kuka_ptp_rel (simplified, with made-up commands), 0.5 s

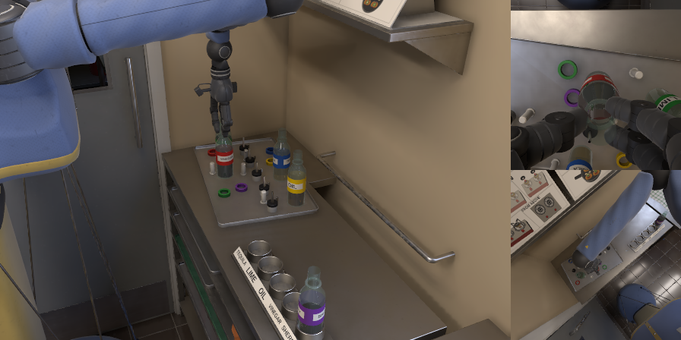R joints 100 11 -110 112 -70 2 101, 614 97 217, 1 0 -100, 3 100 0, 14, tips 0 -18 176, 15 18 178, -15 20 178. Torso joints 903. Base. Camera 198 -1327 919, 30 81 -50, 94 -35 0

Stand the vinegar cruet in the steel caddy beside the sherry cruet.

PTP_REL {A1 2.23, A2 12.09, A3 -1.39, A4 8.13, A5 -0.43, A6 -0.76, A7 0.73}
GRIP(0.0)
SET_thumb({thumb_x 0.0, thumb_y 4.7, thumb_z -3.2})
SET_index({index_x 0.0, index_y -4.6, index_z -2.3})
SET_middle({middle_x 0.0, middle_y -5.0, middle_z -2.9})
